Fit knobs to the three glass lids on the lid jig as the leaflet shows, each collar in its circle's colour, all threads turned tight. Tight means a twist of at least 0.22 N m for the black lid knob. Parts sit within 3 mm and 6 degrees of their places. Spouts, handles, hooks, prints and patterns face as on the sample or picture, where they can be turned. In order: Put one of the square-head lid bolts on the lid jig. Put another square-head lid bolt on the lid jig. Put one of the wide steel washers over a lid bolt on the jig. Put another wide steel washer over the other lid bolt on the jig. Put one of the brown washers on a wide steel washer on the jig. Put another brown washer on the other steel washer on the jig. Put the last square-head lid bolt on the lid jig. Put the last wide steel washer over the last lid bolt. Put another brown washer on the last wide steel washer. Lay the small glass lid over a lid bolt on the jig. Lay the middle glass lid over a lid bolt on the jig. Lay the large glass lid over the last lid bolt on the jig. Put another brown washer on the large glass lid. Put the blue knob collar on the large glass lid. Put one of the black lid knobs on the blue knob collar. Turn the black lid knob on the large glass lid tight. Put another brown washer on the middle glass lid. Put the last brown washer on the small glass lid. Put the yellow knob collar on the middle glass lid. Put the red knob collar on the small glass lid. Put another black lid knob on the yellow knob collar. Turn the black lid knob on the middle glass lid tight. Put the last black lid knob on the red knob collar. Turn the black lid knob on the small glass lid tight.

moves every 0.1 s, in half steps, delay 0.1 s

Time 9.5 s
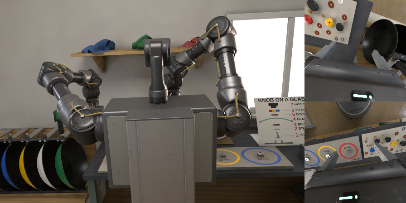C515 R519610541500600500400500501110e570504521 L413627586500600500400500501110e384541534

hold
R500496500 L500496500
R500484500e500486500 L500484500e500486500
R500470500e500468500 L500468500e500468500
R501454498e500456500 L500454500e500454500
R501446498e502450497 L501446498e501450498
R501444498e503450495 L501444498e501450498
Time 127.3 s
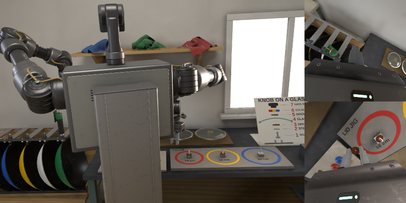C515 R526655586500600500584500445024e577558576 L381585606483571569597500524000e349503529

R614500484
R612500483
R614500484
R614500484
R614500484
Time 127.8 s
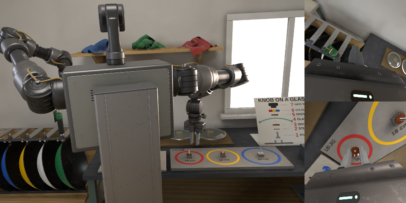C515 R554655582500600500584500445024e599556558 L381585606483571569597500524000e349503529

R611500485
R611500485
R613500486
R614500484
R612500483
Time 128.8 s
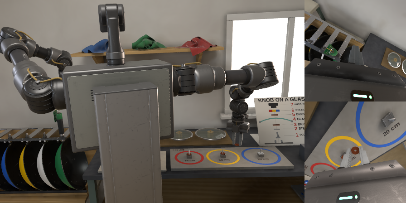C515 R611655574499600500584500445024e618551525 L381585606483571569597500524000e349503529

R610508484
R597510486
R581510490
R562510493
R543508495
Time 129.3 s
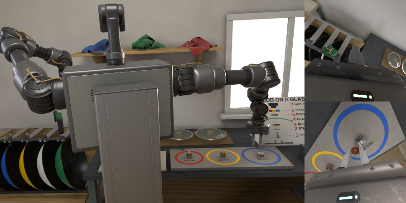C515 R635657570499600500584500445024e618551523 L381585606483571569597500524000e349503529

R523504497
hold
hold
hold
R501502498
R501506498
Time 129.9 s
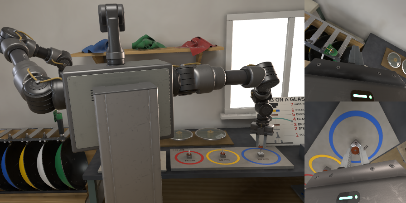C515 R639658570500600500584500445024e618552524 L381585606483571569597500524000e349503529

R502510497
R501510498
R500510500
R499510502
R500512500
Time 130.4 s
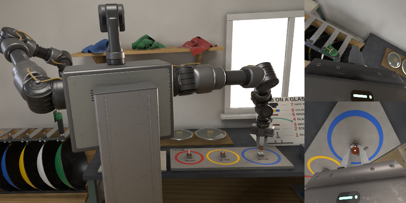C515 R640660569500600500584500445024e618552525 L381585606483571569597500524000e349503529

R500512500
R500512500
R500510500
R500510500
R498510499
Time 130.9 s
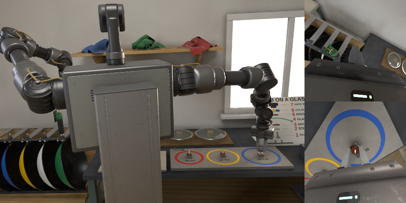C515 R640663570500600500584500445024e617554527 L381585606483571569597500524000e349503529

R500512500
R500512500
R500508500
hold
hold
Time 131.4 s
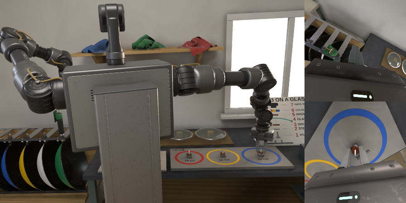C515 R640666570500600500584500445024e616555528 L381585606483571569597500524000e349503529

hold
R500500500500500500511
R500500500
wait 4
R500496500
R500490500
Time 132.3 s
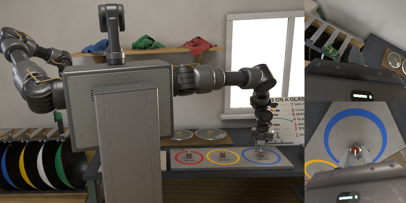C515 R640666570500600500584500445035e616555528 L381585606483571569597500524000e349503529

R500482500
R499474497
R493464500 L503500499
R482456503503496499500 L508500498
R467450508503494499500 L516498496498500499500
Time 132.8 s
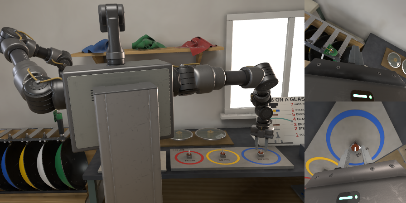C515 R639661569500600500584500445035e618553525 L381585606483571569597500524000e349503529

R451448512505492499500 L525498496496502500500
R434448517507490500500 L534496494496502500500
R416448520507488500500 L543498495496502500500
R405448523508486498500 L548496494494502499500
R400446524510486499500 L552498494494502499500
